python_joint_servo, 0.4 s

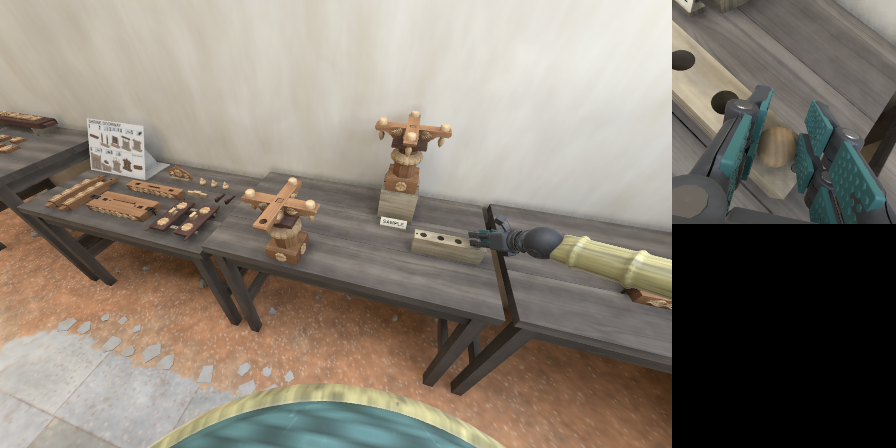R joints 97 68 61 105 58 22 37, 830 -390 95, 69 29 -67, 38 -92 0, 30. Torso joints 654. Base. Head 9 43. Camera 132 12 736, 73 12 -68, 16 -99 0
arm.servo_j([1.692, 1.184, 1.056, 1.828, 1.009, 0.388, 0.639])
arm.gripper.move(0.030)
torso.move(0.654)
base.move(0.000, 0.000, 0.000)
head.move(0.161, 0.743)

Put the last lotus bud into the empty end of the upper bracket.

arm.servo_j([1.797, 1.207, 1.046, 1.867, 1.142, 0.455, 0.543])
arm.gripper.move(0.000)
torso.move(0.652)
head.move(0.159, 0.743)
